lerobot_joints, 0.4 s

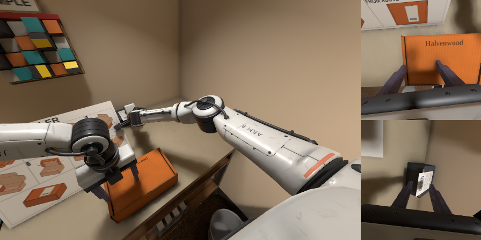R joints 84 2 -114 45 38 -30 -10, 798 -16 910, 85 16 -50, 49 9 87, 50. L joints 110 19 -115 110 -83 69 -78, 400 62 903, 8 5 -100, 27 -96 -3, 89. Torso joints 357. Base. Camera 147 -38 1338, 71 -34 -62, -44 -90 0
{"right_j1.pos": 84.5, "right_j2.pos": 1.8, "right_j3.pos": -114.2, "right_j4.pos": 45.5, "right_j5.pos": 37.7, "right_j6.pos": -29.8, "right_j7.pos": -10.1, "right_grip.pos": 39, "left_j1.pos": 109.7, "left_j2.pos": 18.7, "left_j3.pos": -115.1, "left_j4.pos": 110.0, "left_j5.pos": -82.6, "left_j6.pos": 69.4, "left_j7.pos": -78.0, "left_grip.pos": 69, "t1.pos": 356.9, "forward.pos": 0.0, "left.pos": 0.0, "turn_left.pos": 0.0}

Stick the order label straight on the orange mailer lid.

{"right_j1.pos": 83.2, "right_j2.pos": -1.9, "right_j3.pos": -114.3, "right_j4.pos": 37.1, "right_j5.pos": 44.0, "right_j6.pos": -26.5, "right_j7.pos": -17.0, "right_grip.pos": 8, "left_j1.pos": 109.2, "left_j2.pos": 18.7, "left_j3.pos": -115.6, "left_j4.pos": 110.1, "left_j5.pos": -83.2, "left_j6.pos": 68.9, "left_j7.pos": -77.6, "left_grip.pos": 70, "t1.pos": 356.5, "forward.pos": -0.1, "left.pos": 0.0, "turn_left.pos": 0.0}
